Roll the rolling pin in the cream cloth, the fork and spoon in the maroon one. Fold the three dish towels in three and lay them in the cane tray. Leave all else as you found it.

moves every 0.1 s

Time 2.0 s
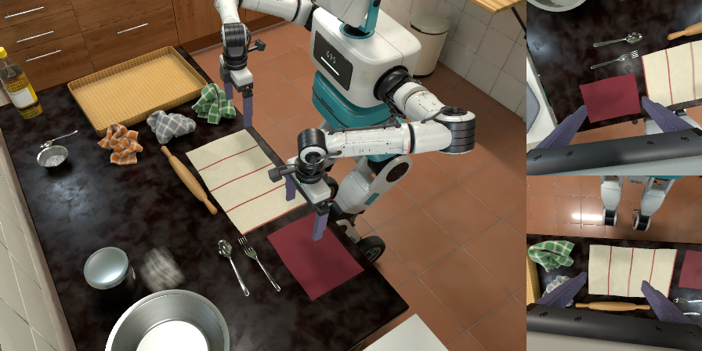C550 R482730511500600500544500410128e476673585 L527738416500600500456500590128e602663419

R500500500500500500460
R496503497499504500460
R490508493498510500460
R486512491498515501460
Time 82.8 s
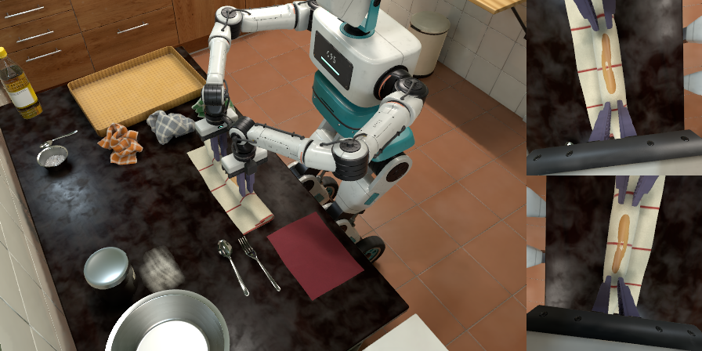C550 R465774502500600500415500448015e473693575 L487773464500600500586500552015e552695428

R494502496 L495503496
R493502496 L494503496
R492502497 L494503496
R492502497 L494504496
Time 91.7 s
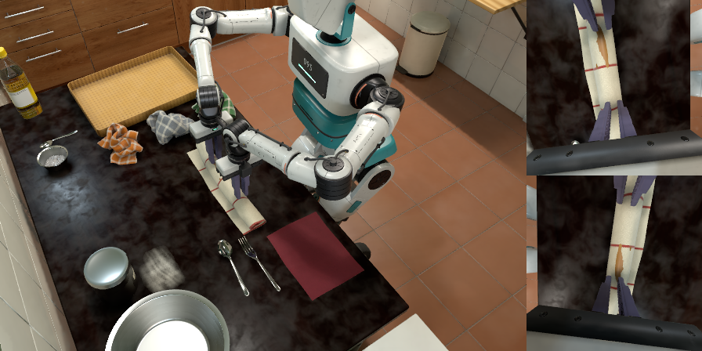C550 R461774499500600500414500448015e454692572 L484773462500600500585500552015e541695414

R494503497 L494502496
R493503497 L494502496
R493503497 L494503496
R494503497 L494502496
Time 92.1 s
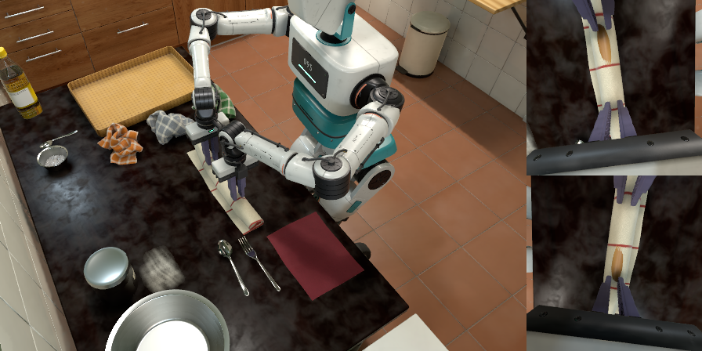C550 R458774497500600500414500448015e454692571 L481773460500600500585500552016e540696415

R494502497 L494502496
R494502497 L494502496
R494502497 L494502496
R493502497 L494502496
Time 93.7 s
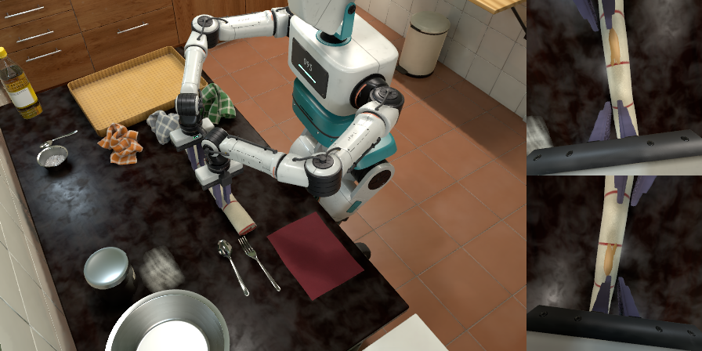C550 R448774491500600500414500448015e456694565 L470773454500600500585500552015e535697418

R493502497 L494503497
R493502497 L494503497
L496502498
hold
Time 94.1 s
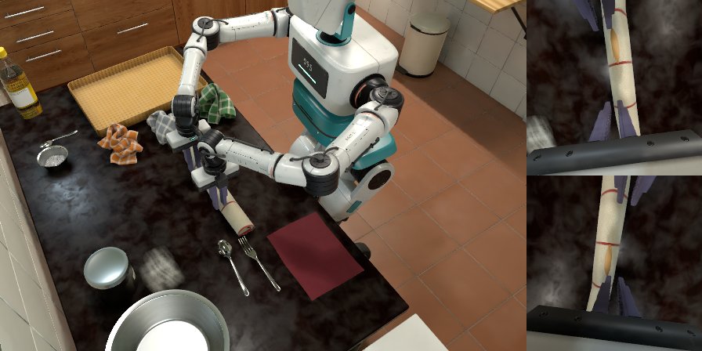C550 R445774490500600500414500448015e456695563 L468773452500600500585500552015e534697419

hold
R499501500
R499500500 L500501500
R500494500 L501496500
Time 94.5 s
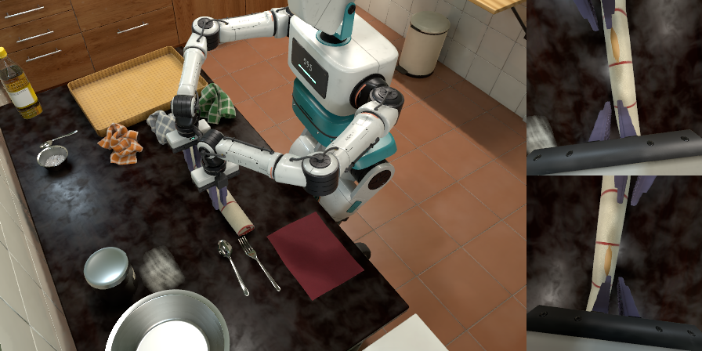C550 R445774490500600500414500448015e456695563 L468773452500600500585500552015e534697419

R500488499 L501491500
R500487499 L501489500499500501500
R502491501 L502491501
R506494504 L506494504
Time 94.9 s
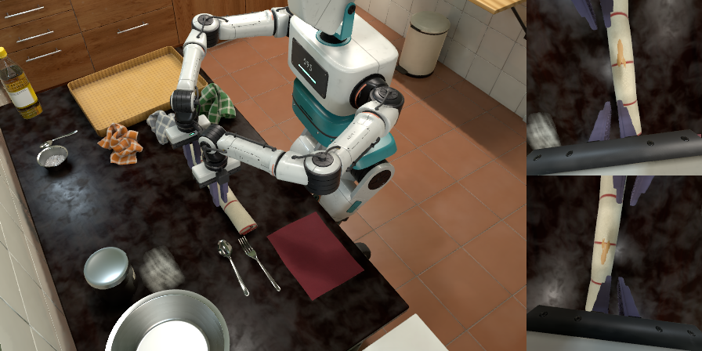C550 R445769490500600500414500448015e456693564 L468770452500600499585501552015e535695418

R511495507 L510495507
R512497507 L511497507
R511500507 L511500507
R511503507 L511503507
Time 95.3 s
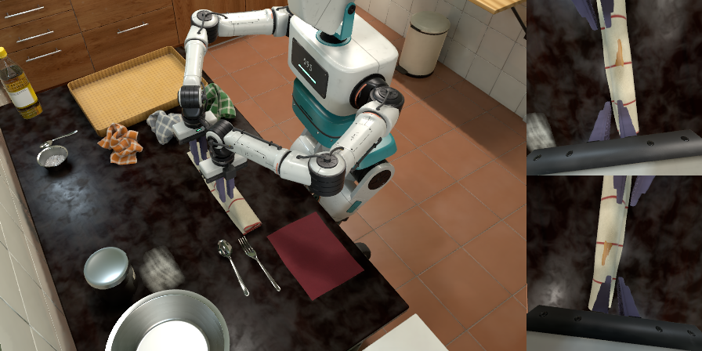C550 R451768493500600500414500448015e455691567 L474768456499600499585501552015e537695417

R511504507 L511504507
R506503504 L507503504
hold
hold
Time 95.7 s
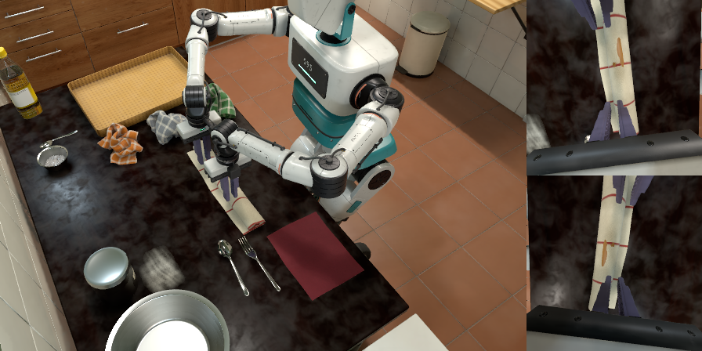C550 R453769494500600500414500448015e455691569 L476769457499600499585501552015e538695416

hold
R501500500
hold
hold
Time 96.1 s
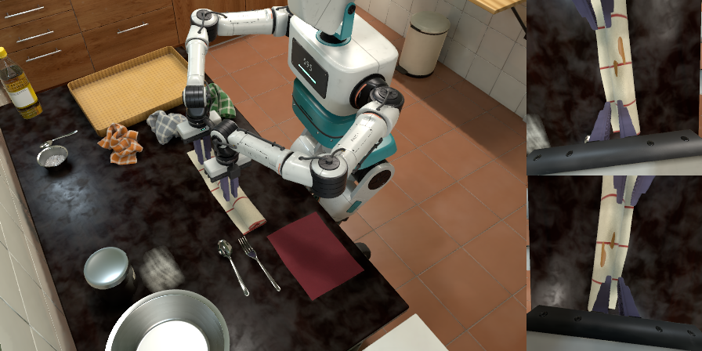C550 R453769494500600500414500448015e455691569 L476769457500600499585501552015e538695416

R508500505 L507500505
R516500509 L515500510501500500500e505497497
R519500511 L519500511e508496495
R517500511 L517500510
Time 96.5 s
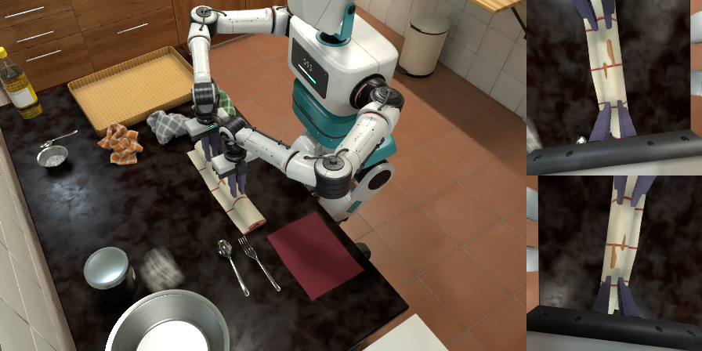C550 R460769498500600500414500448015e454691572 L482769461499600500585501552015e541694414

R510500507 L510500506
hold
hold
L500500500500500499500
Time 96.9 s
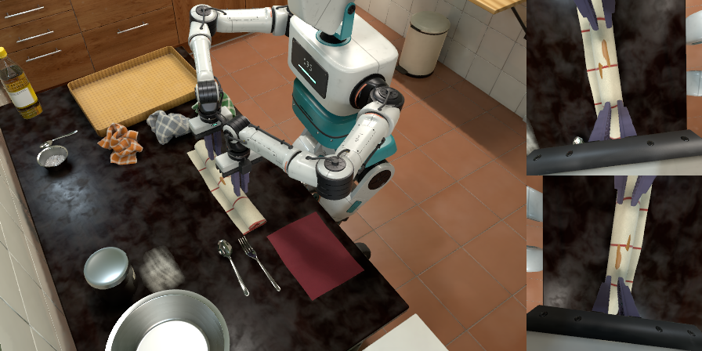C550 R461769499500600500414500448015e454690573 L484769462500600500585500552015e541694414

hold
R501501500 L501501501
R502503501 L502503501
R502505501 L503504502
